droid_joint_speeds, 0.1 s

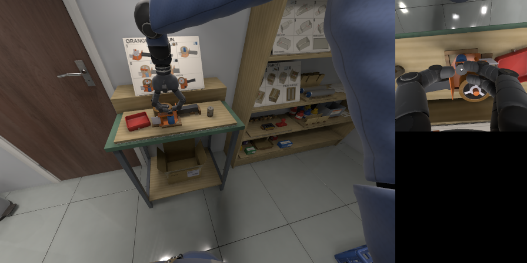R joints 126 4 -110 96 -69 33 84, 696 163 102, 1 1 -100, -13 99 0, 19, tips 0 -24 159, 15 13 160, -15 22 161. Torso joints 448. Base. Camera 141 2 451, 75 3 -66, 4 -100 0

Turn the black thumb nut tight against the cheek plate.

[0.23, 0.26, -0.16, 0.35, 0.36, -0.19, -1.42, 0.76, 0.000, -0.015, 0.000, 0.000, 0.067, 0.001, 0.000, 0.014, -0.005, -0.005, 0.000, 0.000, -0.01]
